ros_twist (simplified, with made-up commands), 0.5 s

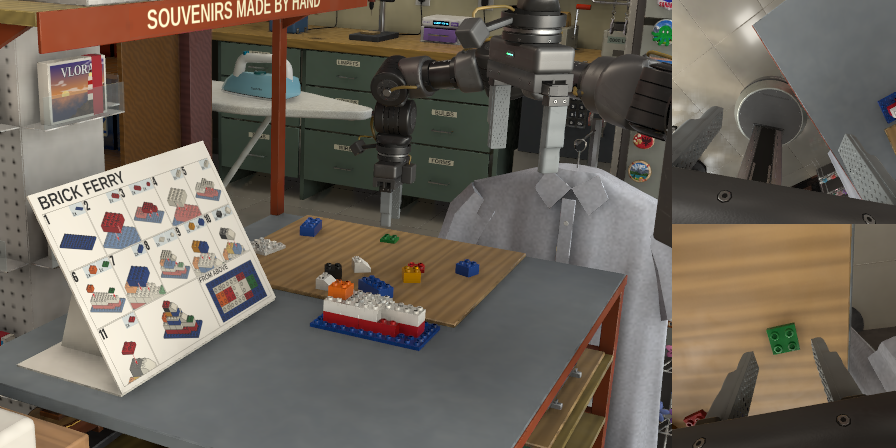R 283 -823 60, 0 0 -100, -62 -78 0, 51. L 457 5 398, 0 0 -100, 0 -100 0, 110. Base. Camera 992 965 639, -30 -91 -30, -95 30 3

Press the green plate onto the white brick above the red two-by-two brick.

right_twist: {linear: {x: -0.002, y: 0.002, z: -0.055}, angular: {x: 0.00, y: 0.00, z: 0.00}}
right_gripper: {position: 0.051}
left_twist: {linear: {x: 0.000, y: 0.000, z: 0.000}, angular: {x: 0.00, y: 0.00, z: 0.00}}
left_gripper: {position: 0.110}
cmd_vel: {linear: {x: 0.000, y: 0.000}, angular: {z: 0.000}}
